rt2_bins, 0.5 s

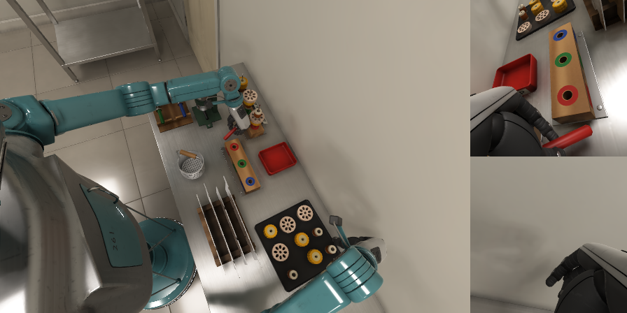R 625 -340 196, 14 23 -96, 86 -52 0, 37, tips 15 11 124, 15 82 125, 6 44 74. L 593 171 47, -14 21 -97, -33 91 25, 2, tips 15 -34 124, 17 -58 125, 7 -44 68. Base. Camera 318 -204 822, 26 32 -91, 84 -53 5

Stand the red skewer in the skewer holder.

0 128 128 128 128 128 128 157 128 128 128 128 128 128 128 128 128 101 137 140 128 116 88 255 128 128 128 127 128 128 128 128 125 128 128 128
